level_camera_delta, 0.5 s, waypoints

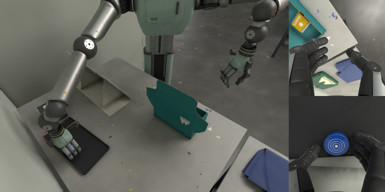R -392 753 391, -1 100 1, 80 1 -60, 75, tips 0 -47 145, 23 45 147, 0 45 147, -23 46 147. L 410 526 609, -8 99 -9, 100 8 5, 40, tips 0 30 145, 23 -28 146, 0 -28 146, -23 -28 146. Base. Camera 1583, -2 71 71, 100 3 0

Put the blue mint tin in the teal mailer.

R500507500500500500501t500500500i500500500m500500500r500500500 L500500500500500500501t500500500i500500500m500499500r500500500 B500500500
